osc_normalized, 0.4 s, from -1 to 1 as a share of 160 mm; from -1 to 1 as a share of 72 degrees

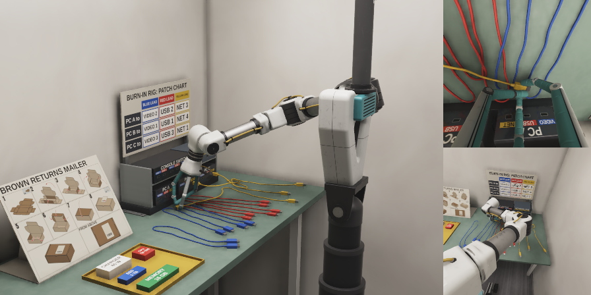R 702 -139 14, 29 7 -95, 47 86 21, 20, tips 0 21 186, 15 7 199, -6 10 201. Base. Camera -510 1583 781, 50 -83 -25, -86 -51 0

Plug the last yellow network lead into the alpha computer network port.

[0.000, 0.000, 0.000, 0.000, 0.000, 0.000, 0.76, 0.000, 0.000, 0.000, -0.045, -0.001, -0.006, -0.019, -0.026, -0.002, 0.000, 0.000, 0.000]
